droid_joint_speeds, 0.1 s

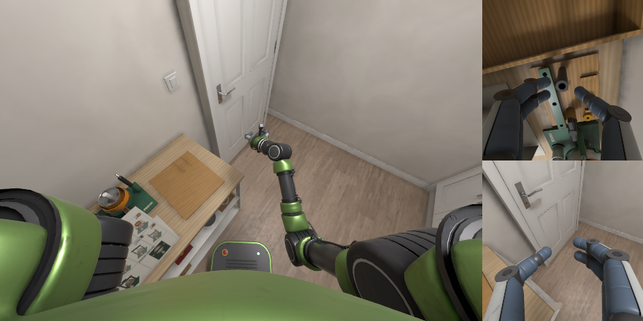R joints -12 5 109 38 -56 71, 660 -56 298, 87 3 -49, 5 -100 1, 33, tips 0 -26 145, 12 24 147, -12 25 146. L joints 98 42 42 37 -67 110, 56 874 127, 0 0 -100, 79 61 0, 36, tips 0 27 145, 12 -26 146, -12 -26 147. Torso joints 757. Base. Head 2 58. Camera 101 6 929, 53 2 -85, 3 -100 0

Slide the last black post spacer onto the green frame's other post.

[0.00, 0.00, 0.00, 0.00, 0.00, 0.00, 0.74, 0.000, 0.000, 0.000, 0.000, 0.000, 0.000, 0.000, 0.000, 0.000, -0.01, 0.11, -0.40, 0.09, 0.23, -0.20, 0.72, 0.000, 0.000, 0.000, 0.000, 0.000, 0.000, 0.000, 0.000, 0.000, 0.000, 0.000, 0.000, 0.00, 0.00, 0.00]
